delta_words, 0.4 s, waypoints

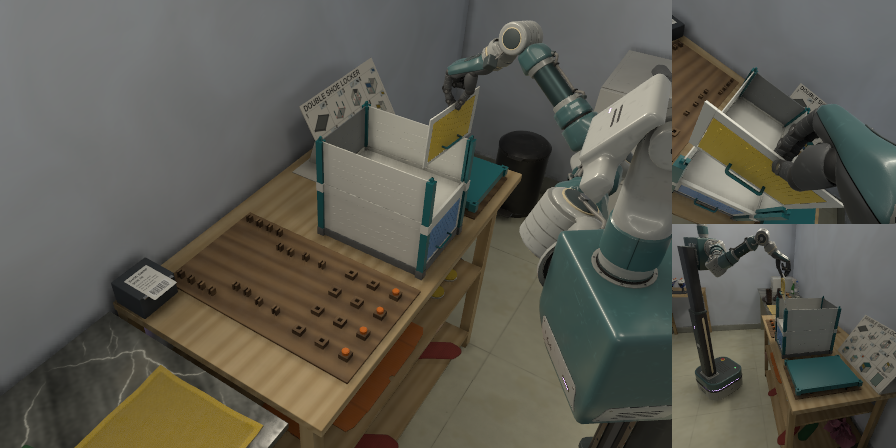R 286 739 1329, -7 100 3, -82 -7 57, 0, tips 15 42 124, 21 54 125, 6 53 125, -10 40 63, -21 38 54. Base. Camera 2010, 0 64 77, 100 0 0

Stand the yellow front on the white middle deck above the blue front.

R right 13 down 16 away 5 tipaway 0t505536479i499482491m498483490r500500500l500500500 B500500500
